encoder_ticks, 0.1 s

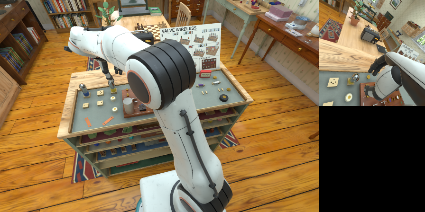R joints -29 25 84 -58 69 58, 695 230 155, -1 -2 -100, 85 -52 1, 48, tips 21 32 176, 34 101 178, 9 101 178, -14 57 94, -31 56 84. Torso joints 461. Base. Camera 16 140 673, 62 -14 -77, -23 -97 0
1716,2328,2998,1390,2835,2709,48,21,32,176,34,101,178,9,101,178,-14,57,94,-31,56,84,461,0,0,2048

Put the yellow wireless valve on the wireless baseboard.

1731,2331,3003,1479,2689,2603,48,21,32,176,34,101,178,9,101,178,-14,58,93,-30,56,84,461,0,0,2048
